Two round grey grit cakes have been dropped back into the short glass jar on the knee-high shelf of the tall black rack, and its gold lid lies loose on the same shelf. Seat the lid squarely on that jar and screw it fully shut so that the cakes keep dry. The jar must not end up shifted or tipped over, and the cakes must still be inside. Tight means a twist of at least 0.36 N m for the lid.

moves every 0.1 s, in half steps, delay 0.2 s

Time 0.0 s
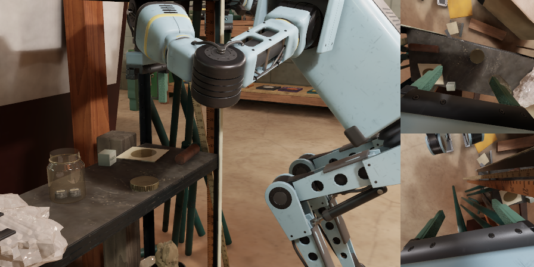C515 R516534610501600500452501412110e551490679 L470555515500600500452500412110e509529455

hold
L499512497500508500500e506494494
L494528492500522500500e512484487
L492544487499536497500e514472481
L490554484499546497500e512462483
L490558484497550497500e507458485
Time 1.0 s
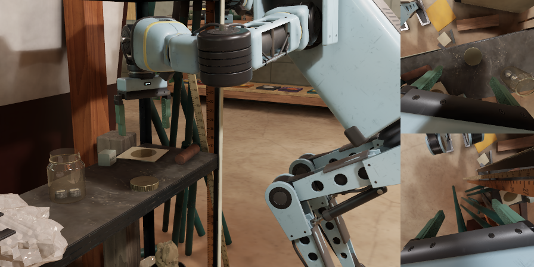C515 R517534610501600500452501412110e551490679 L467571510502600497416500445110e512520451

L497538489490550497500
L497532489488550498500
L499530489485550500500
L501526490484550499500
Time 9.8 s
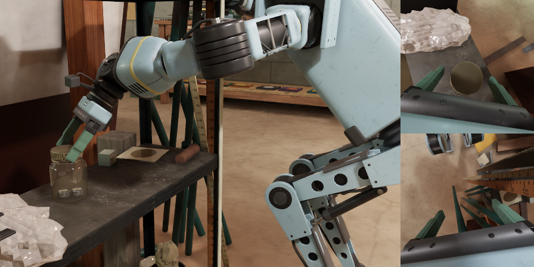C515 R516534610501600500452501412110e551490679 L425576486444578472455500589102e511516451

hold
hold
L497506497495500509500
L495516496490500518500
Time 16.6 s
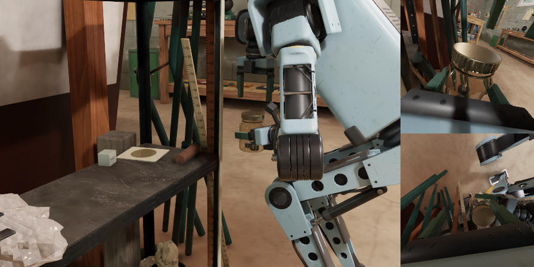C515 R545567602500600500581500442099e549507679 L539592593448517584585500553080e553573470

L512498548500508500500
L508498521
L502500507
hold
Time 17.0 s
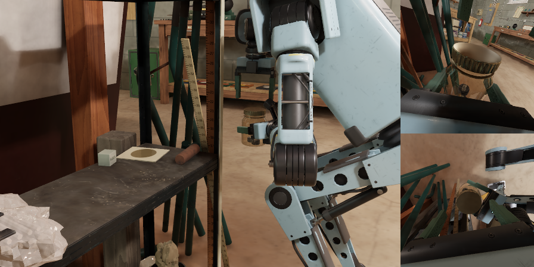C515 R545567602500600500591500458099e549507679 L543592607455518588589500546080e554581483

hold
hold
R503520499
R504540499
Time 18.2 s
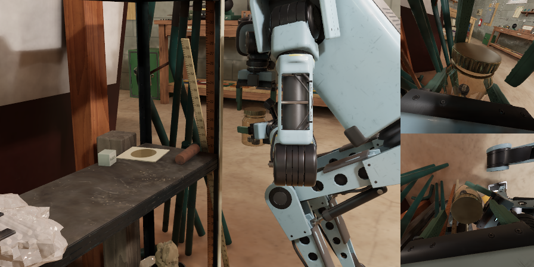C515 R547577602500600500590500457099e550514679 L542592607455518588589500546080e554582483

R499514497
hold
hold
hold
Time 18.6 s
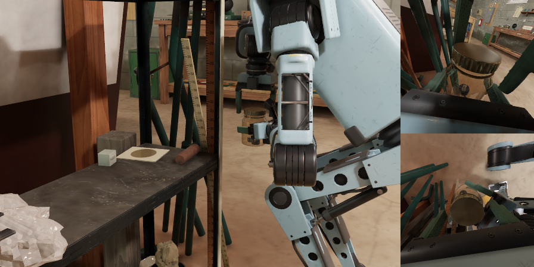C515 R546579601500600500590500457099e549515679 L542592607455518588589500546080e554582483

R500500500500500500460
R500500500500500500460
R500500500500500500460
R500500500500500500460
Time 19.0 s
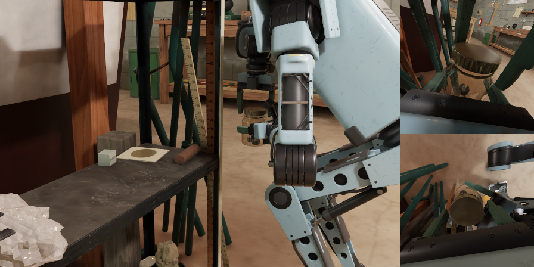C515 R546579601500600500591500457075e549515679 L542592607455518588589500546080e554582483

R500500500500500500490 L500498500
R500500500500500500490
R500500500500500500490
hold
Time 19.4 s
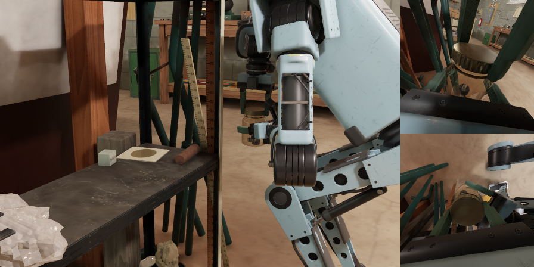C515 R546579601500600500590500457068e549515679 L543592607455518588589500546080e554582483

hold
hold
hold
R500500500500532500500
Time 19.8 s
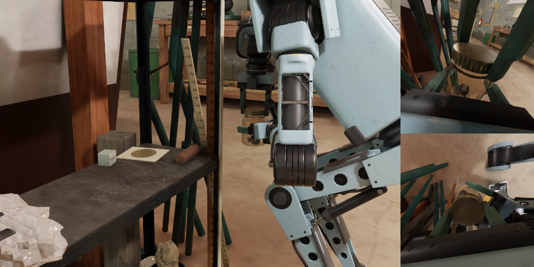C515 R546579601500600500590500457068e549515679 L543592607455518588589500546080e554582483

R500500500500568500500
R500502500500592500500
R500502500498604499500e504518501
R502500501498610499500
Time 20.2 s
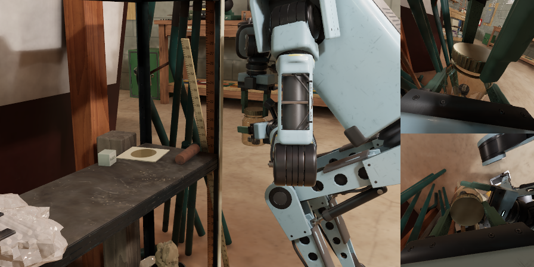C515 R546579601499600500572501430068e550517679 L543592607455518588589500545080e554582483

R502500501498610499500
R501500498498610499500
R501500498498610499500 L498498499502500501500
R501500498498612499500
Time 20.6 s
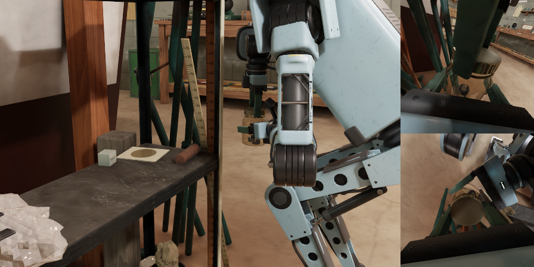C515 R546579601499600501498500400068e550521679 L543592607455518588589500545080e554582483

R502500501498612499500 L499496502
R502500501497610501500
R500502500497612501500
R501502498497612501500e511526499
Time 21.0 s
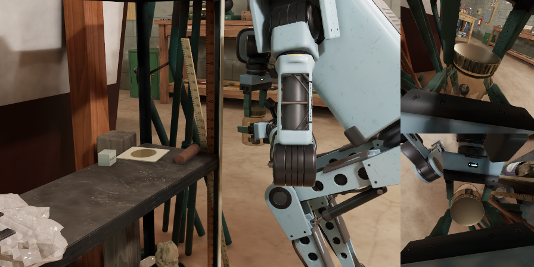C515 R546579601500600501418501442068e552529678 L543592607456518588589501545080e553582483

R501502498497610501500
R501502498497610501500
R500502500497612501500
R500502500497612501500
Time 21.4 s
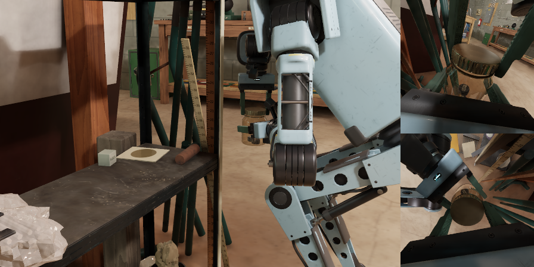C515 R546579601501600501402500522068e554535677 L543592607455517588589501545080e553581483

R500502500499612502500 L500496500
R500500500499610502500
R500502500499610502500
R500502500499610502500e504508499
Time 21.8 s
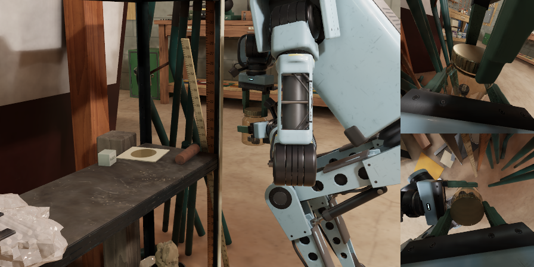C515 R546579601501600500442500581068e556541676 L543591607455517588589501545080e553581483

R500502500501606503500e497496501
R500502500501590503500e492482506
R500502500501572503500e486464510
R497500501501556503500e486456512 L498496499
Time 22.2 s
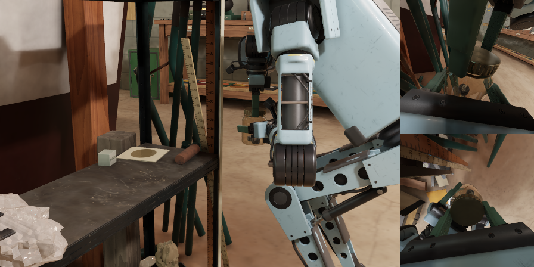C515 R546579601501600500517500599068e558544676 L543591607456517588589501545080e553582483

R497500501499538502500e489464509
R500502500499522502500 L498498499
R500502500
hold
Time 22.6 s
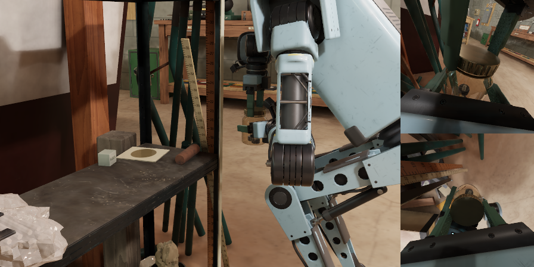C515 R546579601501600500548500588068e555537678 L543591607457517589590501543080e552581483

hold
R500502500500504500528
hold
hold
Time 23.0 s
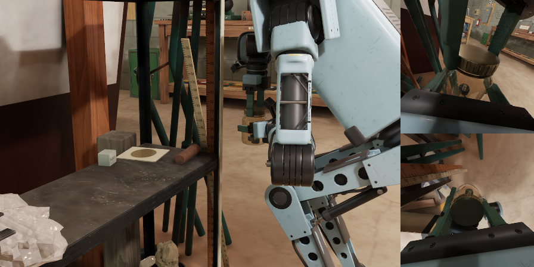C515 R546579601501600500549500587068e555536678 L543591607457517589590501543080e552581483

hold
hold
hold
hold
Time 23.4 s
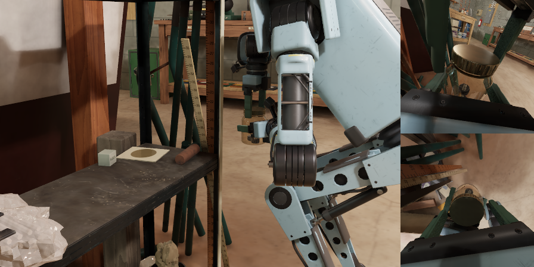C515 R546579601500600500550500586096e555536678 L542591607455517588589500546080e554582484

hold
R500474500e484456503
R501448498e476432503 L499500496
R499444497e479432502 L493500469500496500500
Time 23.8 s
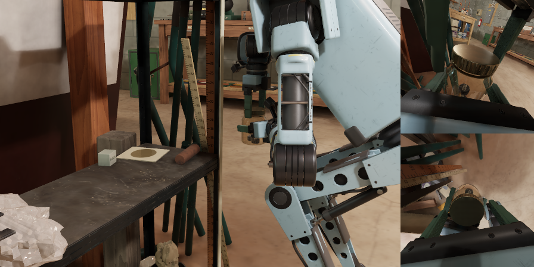C515 R547579601501600500551500586096e555536678 L542591607455517588589500545080e554582483

R501458498e485442502 L488502438500490500500
R500476500e493464502 L481502412500486500500
Re497486501 L476500396500484500500
L469498390500480500500
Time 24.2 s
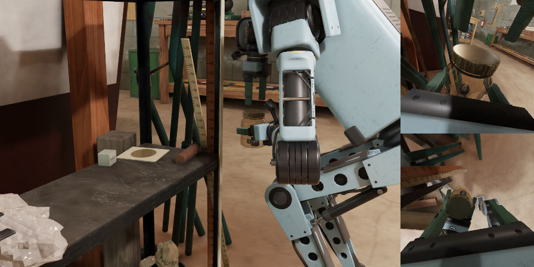C515 R546569601500600500551500586096e550522678 L541591598451517586587500549080e554578478

L465496391500478500500e482436430
L458494393500474500500e475434438
L452492393502472501500e475434446
L447490394502470501500e475436452
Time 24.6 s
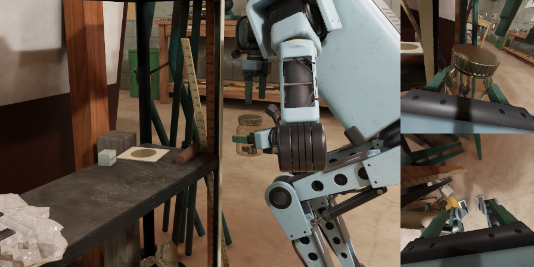C515 R546568601500600500550500586096e550521679 L533591571438518576577500563080e550561457

L442490396500468500500e475438461
L433488398500466500500e474440469
L428486400500464500500e469446478
L425486405497462501500e465454483
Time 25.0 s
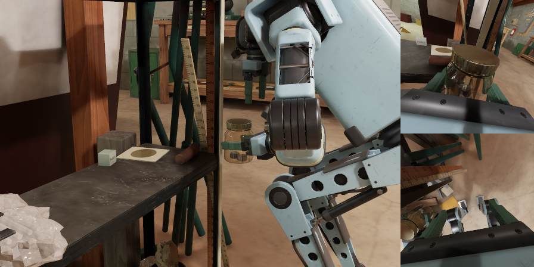C515 R546568601500600500550500586096e550521679 L522589552424518563564499577080e546551450

L419486410497460501500
L416484413500460500500
L412484418500458500500
L407486423500458500500
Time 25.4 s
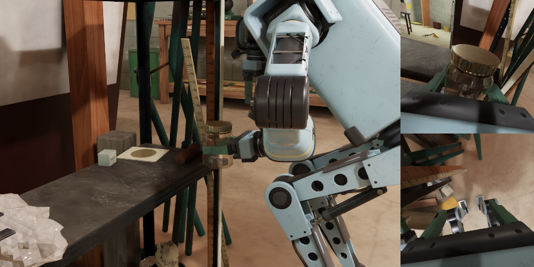C515 R546568601500600500550500586096e550521679 L503585529409518537537500593080e536537445

L405486427500460500500
L404486430498462499500
L401488434498462499500
L399490439500462500500
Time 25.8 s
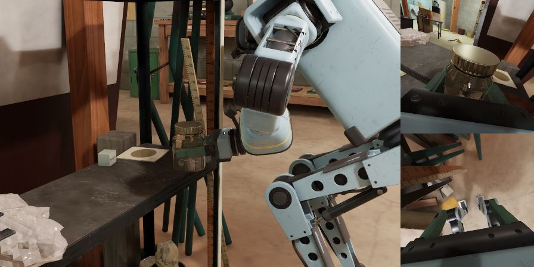C515 R546568601500600500550500586096e550521679 L485582515402518513513500599080e530531445

L398490443500464500500
L398492445498466499500
L396494449498470499500
L396498451500472500500e488520513
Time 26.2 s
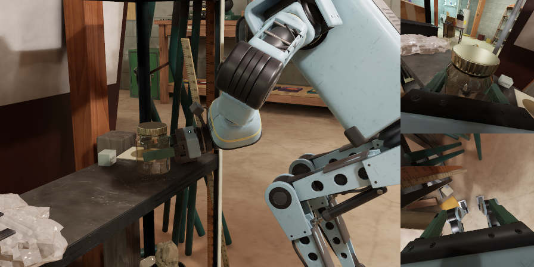C515 R546568601500600500550500586096e550521678 L464580503403518486486500599080e523527446

L397500453500474500500e491532516
L397504455500476500500e492542520
L398506458500478500500
L407510463500484500500
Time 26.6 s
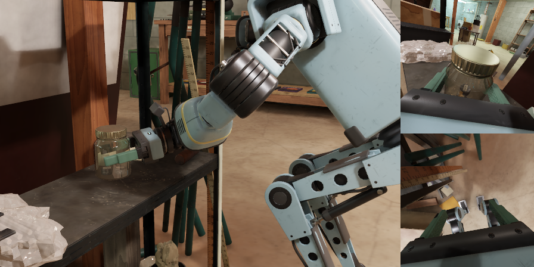C515 R546568601500600500550500586096e550521678 L441580492407517467466500594080e521532449

L422518469500488500500
L443530476
L465540485
L483538493
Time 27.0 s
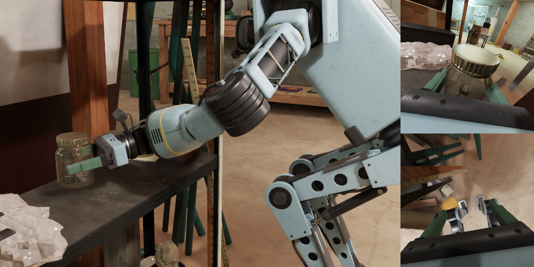C515 R546568601500600500550500586096e550521679 L423583484412517456456500590080e519542455

L494528498
L498514499
hold
hold
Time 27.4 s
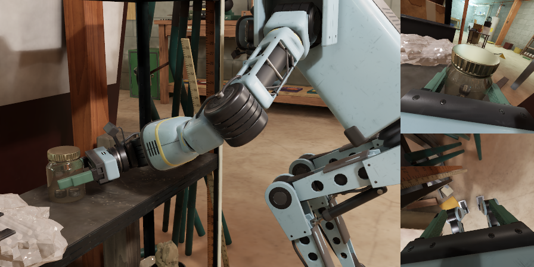C515 R546568601500600500550500586096e550521679 L419590483412517456456500590080e518548459

L500504500500498500522
hold
hold
hold
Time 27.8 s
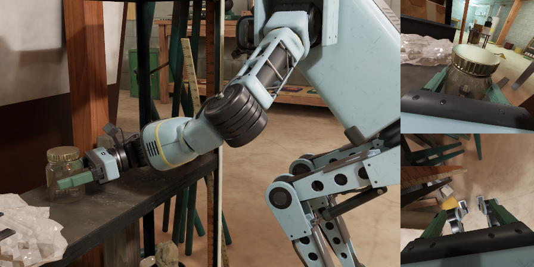C515 R546568601500600500550500586096e550521679 L419590483412517456455500589088e518549459

hold
hold
hold
hold
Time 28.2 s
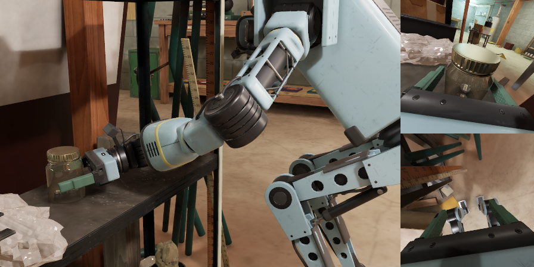C515 R546568601500600500550500586096e550521679 L419590483412517455455500589102e518549459

L520494508
L540486519
L558478529
L567476533
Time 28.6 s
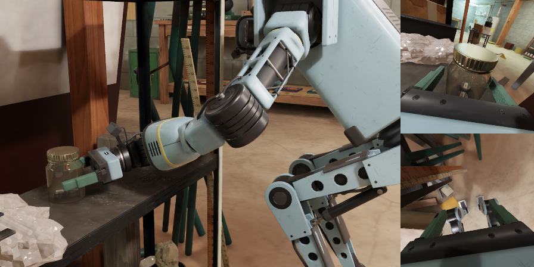C515 R546568601500600500550500586096e550521679 L422590484412517456455500589102e519548459

L571476535
L567476533500500500500
L554482527
L540488519
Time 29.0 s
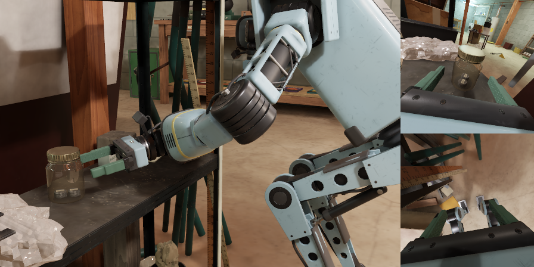C515 R546568601500600500550500586096e550521679 L437585491412517456455500589102e522546455

L520494508
L505498504
hold
L500500500
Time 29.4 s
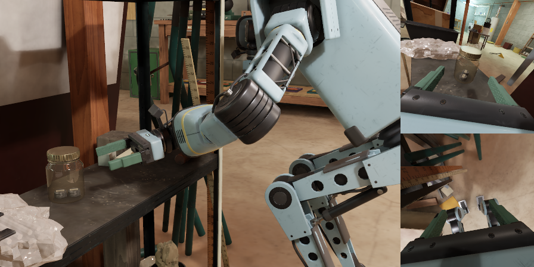C515 R546568601500600500550500586096e550521679 L444582495412517456455500589102e523546454

hold
hold
hold
hold
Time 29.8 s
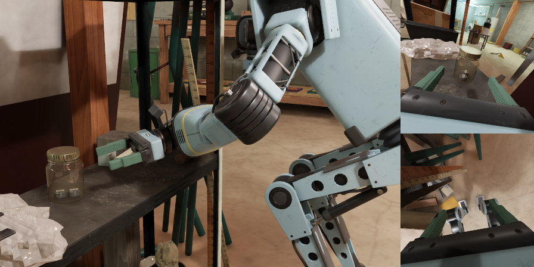C515 R546568601500600500550500586096e550521679 L444582495412517456455500589102e523546454

hold
hold
hold
hold
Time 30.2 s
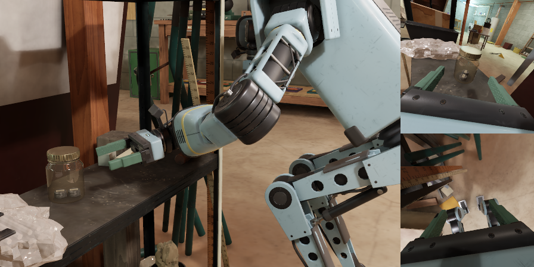C515 R546568601500600500550500586096e550521679 L444582495412517456455500589102e523546454

hold
hold
hold
hold
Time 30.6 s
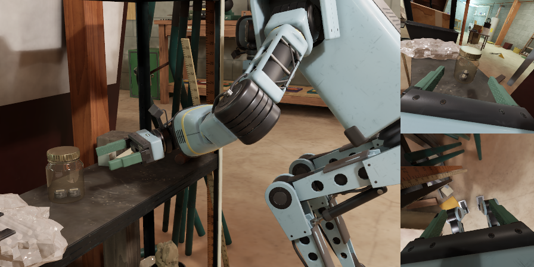C515 R546568601500600500550500586096e550521679 L444582495412517456455500589102e523546454

hold
hold
hold
hold
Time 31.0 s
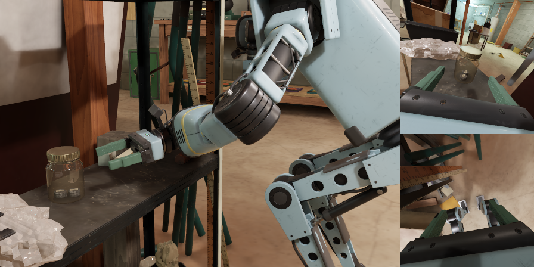C515 R546568601500600500550500586096e550521679 L444582495412517456455500589102e523546454

done
